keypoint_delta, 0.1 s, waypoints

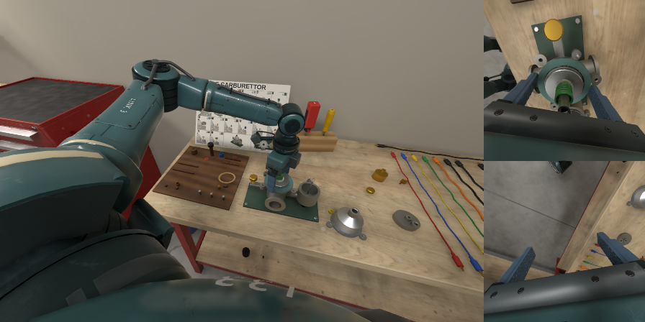R 455 230 -17, 0 100 -1, -38 0 92, 110. L 117 419 389, 1 100 0, 60 0 80, 90. Base. Head 38 42. Camera 1331, 0 66 75, 100 0 0

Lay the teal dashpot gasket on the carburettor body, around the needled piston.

R500500500 L500503499502500507496501497 B500500500
